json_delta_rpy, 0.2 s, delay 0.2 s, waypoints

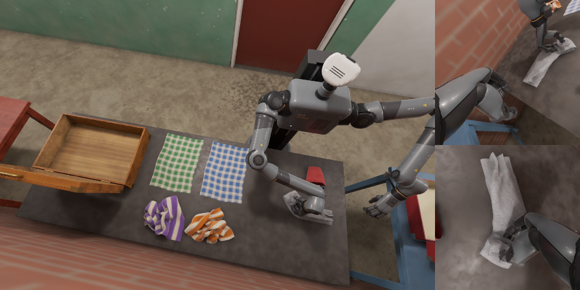R 469 52 794, -55 -34 -76, 64 41 -65, 26, tips 17 26 123, 25 68 124, 6 68 125, -14 68 121. L 457 375 933, 0 0 -100, -86 51 0, 36, tips 17 -21 124, 26 -73 125, 6 -73 124, -15 -73 121. Base. Camera 710 -406 1999, -39 -4 -92, -16 99 3

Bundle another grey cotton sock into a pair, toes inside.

{"right": {"position": {"x": 14.9, "y": 9.2, "z": 15.4}, "rotation": {"roll": 2.3, "pitch": -4.0, "yaw": -0.1}, "thumb": {"thumb_x": -0.3, "thumb_y": -0.5, "thumb_z": 0.2}, "index": {"index_x": 0.1, "index_y": -0.2, "index_z": 0.0}, "middle": {"middle_x": 0.0, "middle_y": 0.6, "middle_z": -0.1}, "ring": {"ring_x": -0.4, "ring_y": 0.0, "ring_z": 0.0}}, "left": {"position": {"x": 0.2, "y": -0.5, "z": 0.3}, "rotation": {"roll": 0.5, "pitch": 0.1, "yaw": 0.5}, "grip": 0.38, "thumb": {"thumb_x": -0.4, "thumb_y": 0.8, "thumb_z": 0.2}, "index": {"index_x": 0.2, "index_y": -0.5, "index_z": -0.4}, "middle": {"middle_x": 0.0, "middle_y": -0.9, "middle_z": 0.0}, "ring": {"ring_x": -0.2, "ring_y": 0.3, "ring_z": 0.5}}, "base": {"forward": 0.2, "left": 0.0, "turn_left": 0.0}}
